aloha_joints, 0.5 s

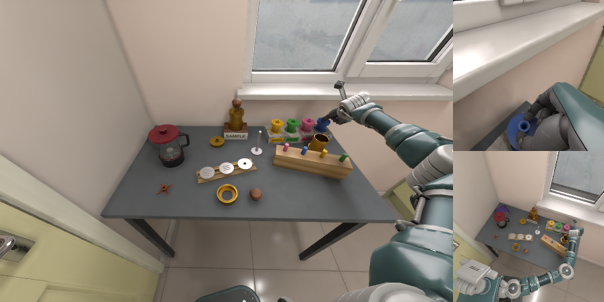R joints 87 69 -92 57 -119 44 -88, 651 -646 114, 57 12 -81, 20 -98 0, 8, tips 16 30 123, 16 62 124, 6 43 74, -10 40 65, -21 39 59. Torso joints 615. Base. Head -13 44. Camera 132 -23 521, 70 -16 -70, -22 -97 0
[1.522, 1.210, -1.597, 0.990, -2.085, 0.775, -1.528, 0.08, 0.016, 0.030, 0.123, 0.016, 0.062, 0.124, 0.006, 0.043, 0.074, -0.010, 0.040, 0.065, -0.021, 0.039, 0.059, 0.615, 0.000, 0.000, 0.000, -0.226, 0.769]

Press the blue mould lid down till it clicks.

[1.468, 1.186, -1.607, 0.945, -2.073, 0.721, -1.517, 0.20, 0.014, 0.024, 0.125, 0.014, 0.071, 0.126, 0.006, 0.043, 0.074, -0.010, 0.041, 0.066, -0.021, 0.039, 0.060, 0.614, 0.000, 0.000, -0.001, -0.226, 0.769]
